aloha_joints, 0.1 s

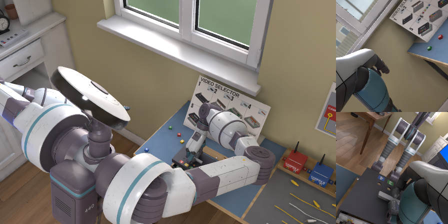R joints 85 25 -95 82 110 -94 -118, 563 -45 89, -6 0 -100, -99 10 6, 0, tips 24 44 133, 27 71 135, 9 56 79. L joints 29 87 -58 125 -23 -39 87, 533 432 127, 43 18 -88, -89 27 -37, 81, tips 21 11 153, 21 -127 153, 9 -54 93. Torso joints 534. Base. Camera -398 -633 1549, 56 43 -71, 60 -80 -1
[0.515, 1.513, -1.015, 2.188, -0.409, -0.680, 1.525, 0.68, 0.021, 0.011, 0.153, 0.021, -0.127, 0.153, 0.009, -0.054, 0.093, 1.479, 0.441, -1.659, 1.436, 1.913, -1.633, -2.060, 0.00, 0.024, 0.044, 0.133, 0.027, 0.071, 0.135, 0.009, 0.056, 0.079, 0.534, 0.000, 0.000, 0.000]

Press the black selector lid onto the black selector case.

[0.515, 1.514, -1.016, 2.188, -0.410, -0.680, 1.526, 0.68, 0.021, 0.011, 0.153, 0.021, -0.128, 0.153, 0.009, -0.054, 0.093, 1.471, 0.432, -1.659, 1.414, 1.921, -1.645, -2.063, 0.00, 0.025, 0.052, 0.129, 0.029, 0.061, 0.130, 0.009, 0.056, 0.079, 0.534, 0.000, 0.000, 0.000]
